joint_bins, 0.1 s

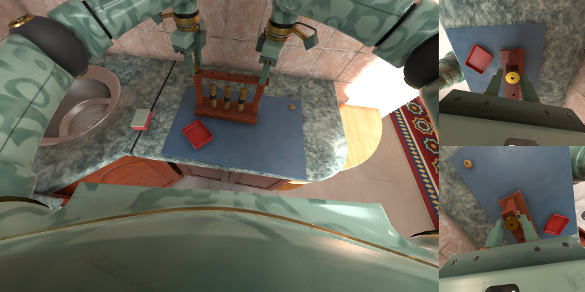R joints 92 22 -86 77 126 -114 21, 533 -115 224, -1 1 -100, -94 34 1, 37. L joints 88 19 -78 68 122 -120 -24, 560 121 225, 0 0 -100, 92 -39 0, 37. Torso joints 424. Base. Camera 101 4 559, 44 3 -90, 7 -100 0

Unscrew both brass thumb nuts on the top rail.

133 128 120 128 131 135 166 86 124 127 134 128 126 121 92 85 128 128 128 128
